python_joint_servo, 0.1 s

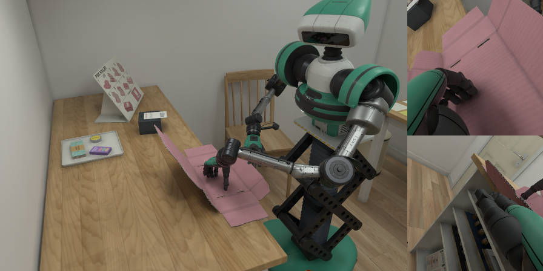R joints -22 51 -20 132 64 -30 -40, 285 -77 809, 17 33 -93, 44 82 37, 29, tips 55 104 74, 27 143 97, 4 153 102, -18 145 97, -40 123 85. L joints 49 24 -45 83 73 -76 -51, 505 33 867, 2 -1 -100, -5 100 -1, 77, tips 15 0 124, 21 -92 125, 4 -92 125, -13 -93 122, -28 -93 108. Torso joints 280. Base. Camera 907 963 1605, -30 -83 -47, -93 36 -2
right.servo_j([-0.380, 0.892, -0.350, 2.295, 1.113, -0.523, -0.693])
right.gripper.move(0.029)
right.move_thumb(0.055, 0.104, 0.074)
right.move_index(0.027, 0.143, 0.097)
right.move_middle(0.004, 0.153, 0.102)
right.move_ring(-0.018, 0.145, 0.097)
right.move_little(-0.040, 0.123, 0.085)
left.servo_j([0.849, 0.420, -0.787, 1.450, 1.282, -1.328, -0.883])
left.gripper.move(0.077)
left.move_thumb(0.015, 0.000, 0.124)
left.move_index(0.021, -0.092, 0.125)
left.move_middle(0.004, -0.092, 0.125)
left.move_ring(-0.013, -0.093, 0.122)
left.move_little(-0.028, -0.093, 0.108)
torso.move(0.280)
base.move(0.000, 0.000, 0.000)

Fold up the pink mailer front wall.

right.servo_j([-0.304, 0.877, -0.348, 2.301, 1.116, -0.586, -0.643])
right.move_index(0.026, 0.143, 0.097)
right.move_ring(-0.018, 0.146, 0.097)
left.servo_j([0.832, 0.421, -0.781, 1.434, 1.294, -1.312, -0.912])
left.gripper.move(0.073)
left.move_thumb(0.014, -0.004, 0.124)
left.move_index(0.021, -0.093, 0.125)
left.move_middle(0.004, -0.093, 0.125)
left.move_little(-0.028, -0.094, 0.107)
